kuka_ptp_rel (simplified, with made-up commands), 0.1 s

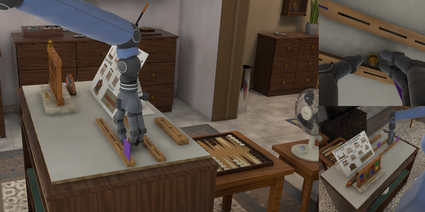R joints 112 61 -132 96 -67 8 -163, 728 -566 41, 0 0 -100, 28 -96 0, 36, tips 0 -30 177, 15 28 178, -15 29 178. Torso joints 686. Base. Camera 349 -1748 610, 36 87 -34, 93 -37 4

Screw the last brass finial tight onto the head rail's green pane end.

PTP_REL {A1 -0.06, A2 -0.02, A3 0.04, A4 0.02, A5 0.02, A6 -0.03, A7 0.04}
GRIP(35.8)
